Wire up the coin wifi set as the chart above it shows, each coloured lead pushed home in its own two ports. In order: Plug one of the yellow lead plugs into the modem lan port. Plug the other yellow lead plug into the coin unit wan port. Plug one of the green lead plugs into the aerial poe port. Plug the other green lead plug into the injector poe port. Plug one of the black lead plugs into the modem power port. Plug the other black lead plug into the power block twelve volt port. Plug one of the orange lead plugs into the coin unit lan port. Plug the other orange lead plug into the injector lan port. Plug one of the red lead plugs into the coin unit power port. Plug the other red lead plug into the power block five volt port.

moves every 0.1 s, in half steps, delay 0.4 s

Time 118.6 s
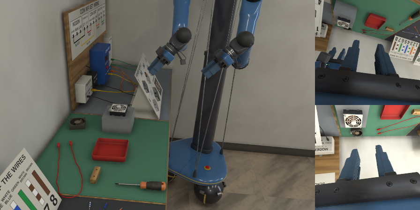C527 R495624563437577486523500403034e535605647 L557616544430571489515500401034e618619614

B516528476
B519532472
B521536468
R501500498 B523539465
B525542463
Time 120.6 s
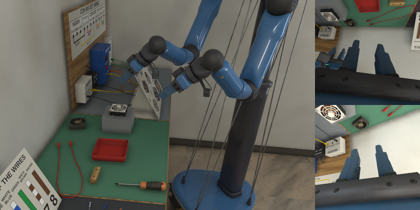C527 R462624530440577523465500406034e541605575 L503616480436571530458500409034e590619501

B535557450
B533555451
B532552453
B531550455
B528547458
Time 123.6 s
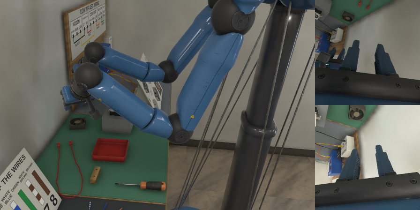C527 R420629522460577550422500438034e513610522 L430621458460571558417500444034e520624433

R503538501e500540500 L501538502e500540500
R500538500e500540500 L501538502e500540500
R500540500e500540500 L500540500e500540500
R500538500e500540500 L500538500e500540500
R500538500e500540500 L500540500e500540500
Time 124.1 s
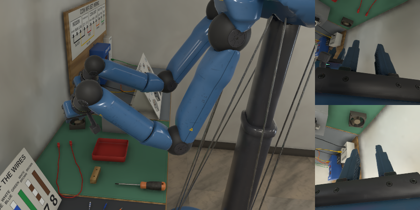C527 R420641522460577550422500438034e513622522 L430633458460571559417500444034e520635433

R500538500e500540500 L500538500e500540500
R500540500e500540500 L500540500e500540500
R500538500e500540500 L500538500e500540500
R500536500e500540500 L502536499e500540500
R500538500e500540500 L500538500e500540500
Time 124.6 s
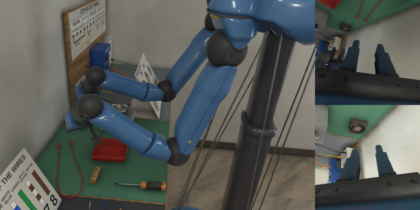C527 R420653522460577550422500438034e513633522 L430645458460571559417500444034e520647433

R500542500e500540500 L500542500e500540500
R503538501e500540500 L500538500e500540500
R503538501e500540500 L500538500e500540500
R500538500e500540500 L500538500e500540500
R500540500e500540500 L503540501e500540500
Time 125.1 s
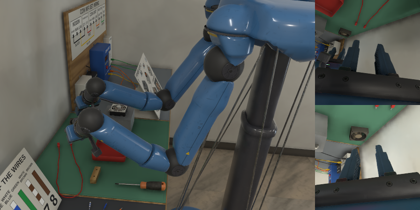C527 R420664522460577550422500438034e513644522 L430656458460571559417500444034e520658433

R500538500e500540500 L500538500e500540500
R500540500e500540500 L500540500e500540500
R500540500e500540500 L500538500e500540500
R500538500e500540500 L500538500e500540500
R500534500e500540500 L500536500e497540499
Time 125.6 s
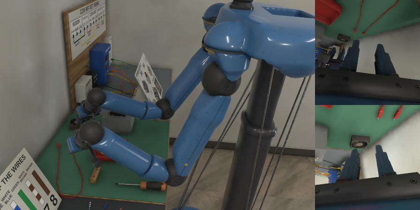C527 R420675522460577550422500438034e513655522 L430667458460571559417500444034e520669433

R500528500e497538499 L502530499e494540499
R500522500e497530499 L502520499e494530499
R500512500e500516500 L500510500e497516499
hold
R503500501 L501502502
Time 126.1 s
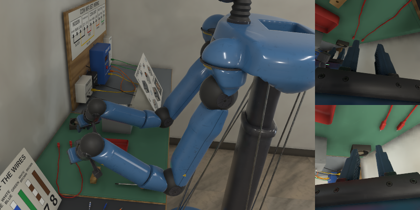C527 R420685522460577550422500438034e513666522 L430678458460571559417500444034e520680433

hold
hold
hold
R482500495499506498500
R463498490499514498500
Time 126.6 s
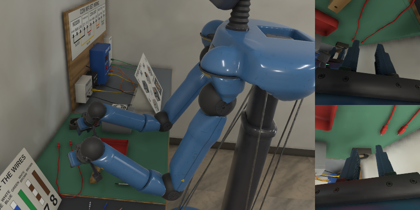C527 R420687522460577550422500438034e513668522 L430680458460571559417500444034e519682433

R451494486497518499500
R450498484496518498500
R462508488496514498500
R477522493497510499500
R488532496
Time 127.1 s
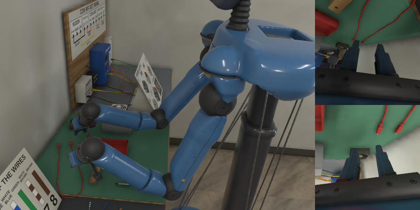C527 R413687520465578553417500445034e505661519 L430680458460571558417500444034e519682433

R494532499
R500520500
R502506499
hold
hold
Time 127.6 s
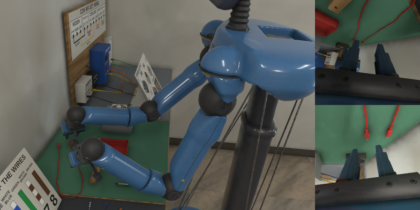C527 R407693518471579554412501452034e498653517 L430680458460571558417500444034e519682433

R495514508
R491530515
R489536516
R490536514
R495532510
R497526507
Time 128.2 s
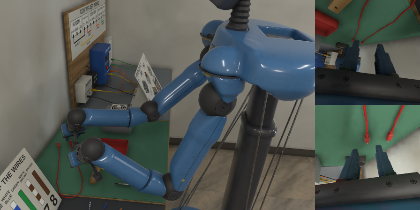C527 R406696519471579554412500452034e497653517 L430680458460571559417500444034e519682433

R499514503
hold
hold
R500500500500500500466
hold
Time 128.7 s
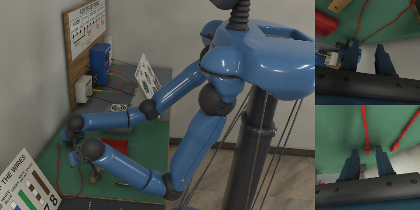C527 R404705522471579554412501452034e496652518 L430680458460571559417500444034e519682433

R500498500
hold
hold
hold
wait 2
R500486500 L494500509499500498500
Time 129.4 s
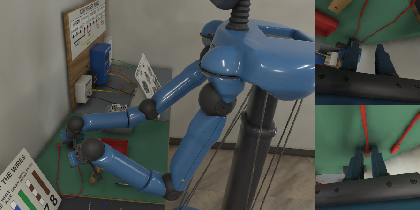C527 R404705522470579554412500452011e496652518 L430680458460571559417500444034e519682433

R501462502 L483502525495502496500
R505448511500496500500 L471504544491504494500
R515446528500492500500 L458506562487504491500
R529450550503488501500 L451508573485504491500
R539454570504482502500 L449508577485504491500
R544458578504480502500 L450508579485504491500
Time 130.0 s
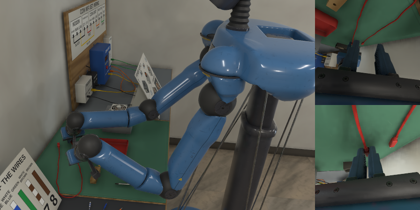C527 R404698523470579553413500450011e497653519 L426680463463574557416500445034e515680435

R546462577503480501500 L450510579485504491500
R539468565503482501500 L450510579486504492500
R529476550503488501500 L448510580486504492500
R517484532503492501500 L448510580486502492500
L450510579486502492500
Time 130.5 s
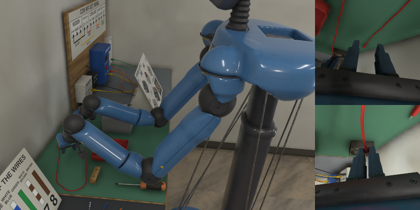C527 R415686540460578548423499437011e511669530 L412683484473584546414501449034e497671445

L452516575486502492500
L456526570487502494500
R502500499 L467534553489502497500
L480538529494500499500
L492530510497500499500
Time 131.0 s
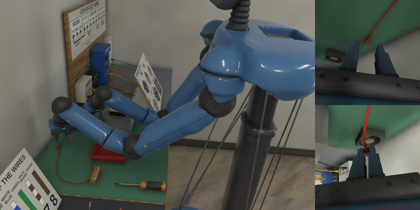C527 R419682548456577547427500431011e515672534 L398687506482592535413501451034e482654460

L498514501
hold
hold
hold
L497516502
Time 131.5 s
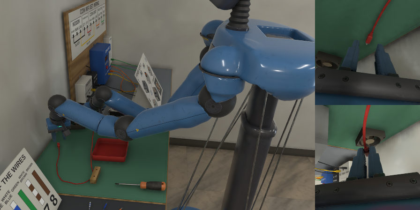C527 R419682548456577547427500431011e515672534 L393695515484594530412500452034e477644466

L494532501
L495538503
L494536506
L495532508
L496524505501498502500
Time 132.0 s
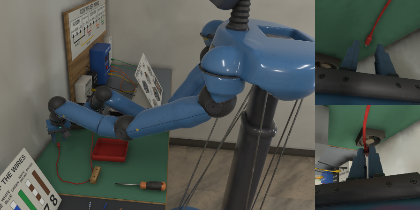C527 R419682548456577547427500431011e515672534 L393698515484594530412500452034e476644467

L499512503
L500504500
hold
hold
L500500500500500500466
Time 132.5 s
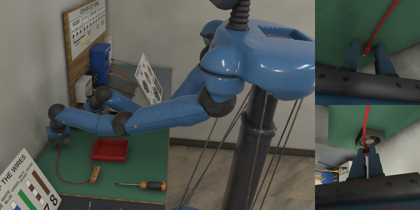C527 R419682548456577547427500431011e515672534 L392706516483594530413500451034e475641468

hold
hold
hold
hold
hold
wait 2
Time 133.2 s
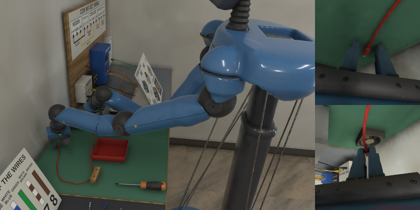C527 R419682548456577547427500431011e515672534 L392706516483594530413500452021e474640468

R500498500 L502496499
R499492491500498500500 L502476499
R497486483501494502500 L502454496
R498480478501492502500 L509440480504494502500
R497476473503490501500 L517436463508486505500
R496472467504488502500 L525438446510482505500
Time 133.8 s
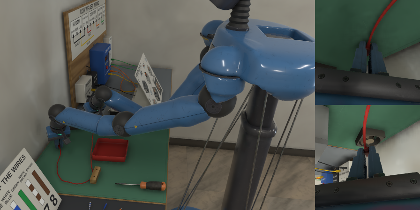C527 R419681547456577546428500431011e515672534 L391704516483594530413500451011e475642467

R496468460502486503500 L531440433514478508500
R495466458502484503500 L534444427515474509500
R495464458502484503500 L536444426513474509500
R494464457501484502500 L534444427511474510500
R494466457501484502500 L533444425512474511500
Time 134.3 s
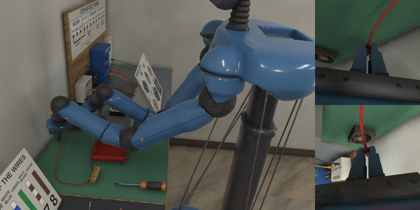C527 R418675539449575543435500424011e514671531 L397687505474590535420500440011e484657459

R495466458502484503500 L532444423510474512500
R494466461502486503500 L532444423510474512500
R497472464502488503500 L533446428510476512500
R498476471499488503500 L530450434507478512500
R497480476499490503500 L524460447505482508500
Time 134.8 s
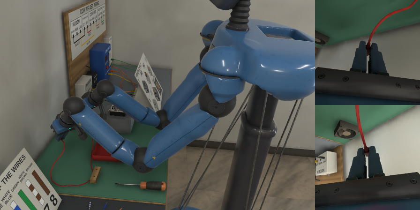C527 R416665527441573536448500415011e512669526 L406671484455582536437500422011e496670449

R497484483501494502500 L514472463504488507500
R499492491 L506486480502492503500
hold
R500500500
hold
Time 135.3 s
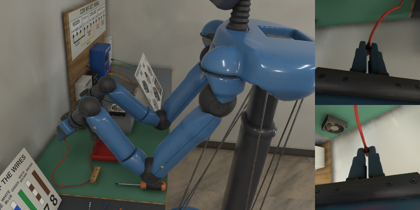C527 R415659519437571531456500410011e511667523 L413659468441575532453500412011e502674442

hold
R500496500 L502496499
R500488500e500490500 L502488499e502490499
R501478502e501478502 L500478500e502478499
R501470502e501470502 L500470500e502470499
R500462500e500464500 L503462501e500464500
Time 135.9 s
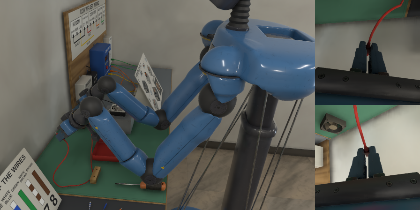C527 R415658519436571531457500410011e510667523 L413659467441574531454500411011e502674442

R500454500e497458499 L502454499e497458499
R502448499e496456498 L500448500e493454500
R502452499e497458499 L500452500e496458500
R500460500e500460500 L500460500e500460500
R500462500e501460502 L500462500e503462501
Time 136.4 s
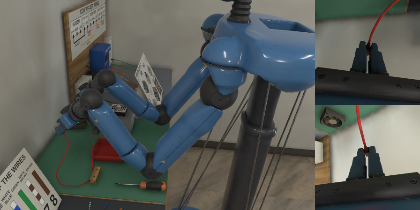C527 R415649519436571531456500410011e510658523 L413649467441574531454500411011e501665442

R501460502e501460502 L501460502e502460499
R501458502e500460500 L501458502e500460500
R500460500e500460500 L500460500e502462499
R500458500e500460500 L500460500e502460499
R502456499e500458500 L502458499e500460500
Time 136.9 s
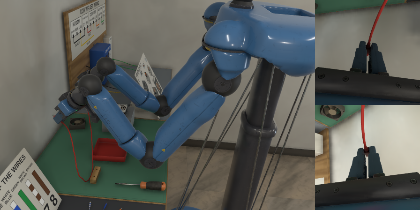C527 R415637519437571531456500410011e510646523 L413637467441574531454500411011e501653442

R502458499e500460500 L502458499e500460500
R500462500e501462502 L500460500e502462499
R500460500e501460502 L500460500e500460500
R500458500e500460500 L500458500e500460500
R500460500e500460500 L500460500e502460499
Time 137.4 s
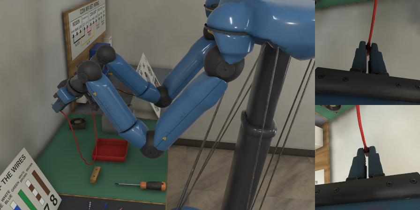C527 R415626519437571531456500410011e510635523 L413626467441574531454500411011e501642442

R500460500e501460502 L500460500e502460499
R503456501e500460500 L502458499e500460500
R503458501e500460500 L503458501e500460500
R500462500e501462502 L501460502e503462501
R500460500e500460500 L500460500e500460500
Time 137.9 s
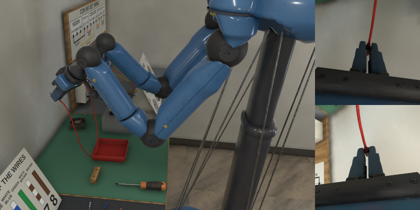C527 R415615519437571531456500410011e510624523 L413615467441574531454500411011e501631442

R500460500e500460500 L500462500e502462499
R500460500e501460502 L500460500e502462499
R500462500e503462501 L500462500e502460499
R502466499e504464502 L500466500e506462499
R502474499e507470503 L502474499e509470499
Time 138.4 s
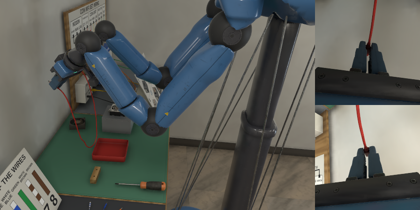C527 R415603519437571531456500410011e510612523 L413604467441574531454500411011e501620442

R500484500e504482502 L502482499e506482499
hold
hold
R500498500
hold
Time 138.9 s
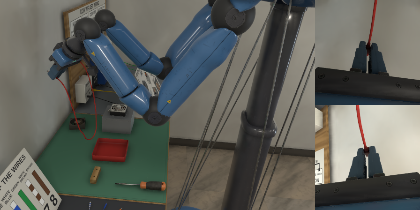C527 R415596519436571531457500410011e511604523 L413596467441574531454500411011e502611442

hold
hold
hold
hold
hold
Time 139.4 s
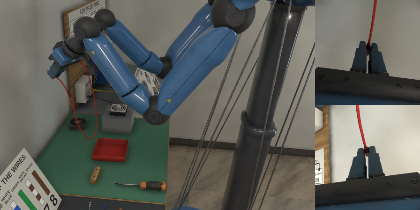C527 R415596519437571531456500410011e511604523 L413596467441574531454500411011e502611442

B500498500
B501494500
B502489499
L501498506 B502482499
B503476499
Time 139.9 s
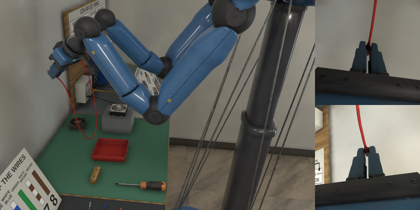C527 R415595519437571531456500410011e511604523 L413596467441574531454500411011e502611443

B504470498
B505464497
B505459498
B506455498
B507450497
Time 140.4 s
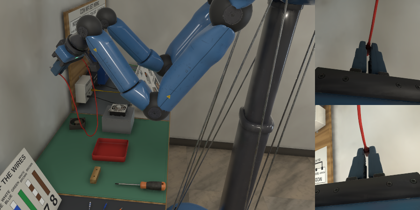C527 R415595530437571531456500410011e511604535 L413596478441574531454500411011e502611454

B508445497
B508442497
B508439497
B508436497
B509433496
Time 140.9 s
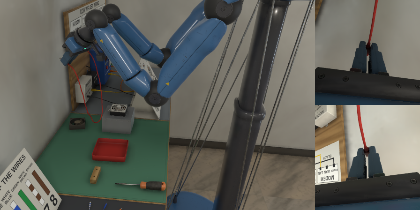C527 R416595558437571532455500411011e512604562 L414596506441574532453501412011e502611481

B509431496
B509430496
B510429496
B510429496
B509429496
